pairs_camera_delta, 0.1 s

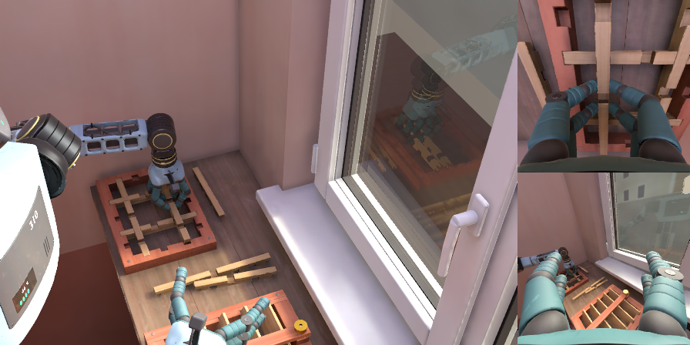R -59 189 1062, 31 -58 75, 94 32 -13, 112, tips 19 -66 131, 19 66 131, -19 66 131, -19 -66 131. L -223 70 1772, 1 74 67, -93 25 -26, 9, tips 19 12 130, 19 -13 130, -19 -13 130, -19 12 130. Base. Camera 2076, 1 -74 -67

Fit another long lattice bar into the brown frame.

R: position x=+0 y=+0 z=+0 rotation rx=+0.0 ry=+0.0 rz=-0.1 | L: position x=+0 y=+4 z=+4 grip=-9 thumb thumb_x=+0 thumb_y=-29 thumb_z=-18 index index_x=+0 index_y=+43 index_z=-35 middle middle_x=+0 middle_y=+42 middle_z=-34 ring ring_x=+0 ring_y=-41 ring_z=-33 | base forward=+0 left=+0 turn_left=+0.0
